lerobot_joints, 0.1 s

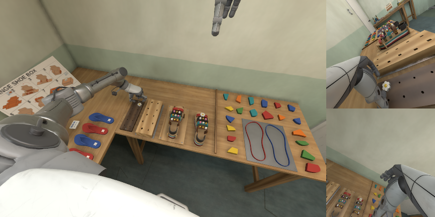R joints 111 35 -60 90 -102 102 -103, 545 70 623, 0 0 -100, 100 0 0, 104, tips 9 -10 133, 25 112 135, 7 113 135, -11 113 131. L joints 31 51 -34 62 101 -61 -75, 631 444 36, 3 -5 -100, -43 90 -6, 28, tips 15 -20 122, 16 -82 123, 7 -47 80, -11 -44 71. Torso joints 883. Base. Head 24 52. Camera 125 34 763, 56 25 -79, 41 -91 0
{"right_j1.pos": 110.9, "right_j2.pos": 34.8, "right_j3.pos": -59.5, "right_j4.pos": 90.2, "right_j5.pos": -102.1, "right_j6.pos": 101.6, "right_j7.pos": -103.5, "right_grip.pos": 100, "right_thumb_x.pos": 8.8, "right_thumb_y.pos": -10.0, "right_thumb_z.pos": 133.1, "right_index_x.pos": 24.9, "right_index_y.pos": 112.2, "right_index_z.pos": 134.9, "right_middle_x.pos": 6.5, "right_middle_y.pos": 112.7, "right_middle_z.pos": 135.3, "right_ring_x.pos": -11.4, "right_ring_y.pos": 113.1, "right_ring_z.pos": 131.3, "left_j1.pos": 31.3, "left_j2.pos": 50.7, "left_j3.pos": -33.5, "left_j4.pos": 61.5, "left_j5.pos": 101.3, "left_j6.pos": -60.5, "left_j7.pos": -75.2, "left_grip.pos": 27, "left_thumb_x.pos": 14.6, "left_thumb_y.pos": -19.8, "left_thumb_z.pos": 122.1, "left_index_x.pos": 16.4, "left_index_y.pos": -81.9, "left_index_z.pos": 123.4, "left_middle_x.pos": 6.8, "left_middle_y.pos": -47.0, "left_middle_z.pos": 80.1, "left_ring_x.pos": -10.8, "left_ring_y.pos": -43.7, "left_ring_z.pos": 70.9, "t1.pos": 883.5, "forward.pos": 0.0, "left.pos": 0.0, "turn_left.pos": 0.0, "pan.pos": 24.2, "tilt.pos": 51.7}

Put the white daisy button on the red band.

{"right_j1.pos": 110.9, "right_j2.pos": 34.8, "right_j3.pos": -59.5, "right_j4.pos": 90.1, "right_j5.pos": -102.2, "right_j6.pos": 101.6, "right_j7.pos": -103.6, "right_grip.pos": 100, "right_thumb_x.pos": 8.8, "right_thumb_y.pos": -9.9, "right_thumb_z.pos": 133.1, "right_index_x.pos": 24.9, "right_index_y.pos": 112.2, "right_index_z.pos": 134.9, "right_middle_x.pos": 6.5, "right_middle_y.pos": 112.7, "right_middle_z.pos": 135.4, "right_ring_x.pos": -11.4, "right_ring_y.pos": 113.0, "right_ring_z.pos": 131.4, "left_j1.pos": 31.5, "left_j2.pos": 49.8, "left_j3.pos": -33.5, "left_j4.pos": 59.8, "left_j5.pos": 101.2, "left_j6.pos": -60.7, "left_j7.pos": -76.6, "left_grip.pos": 24, "left_thumb_x.pos": 15.1, "left_thumb_y.pos": -23.3, "left_thumb_z.pos": 122.1, "left_index_x.pos": 16.9, "left_index_y.pos": -78.4, "left_index_z.pos": 123.4, "left_middle_x.pos": 6.8, "left_middle_y.pos": -47.0, "left_middle_z.pos": 79.8, "left_ring_x.pos": -11.1, "left_ring_y.pos": -43.6, "left_ring_z.pos": 70.4, "t1.pos": 883.4, "forward.pos": 0.0, "left.pos": 0.0, "turn_left.pos": 0.0, "pan.pos": 24.2, "tilt.pos": 51.7}
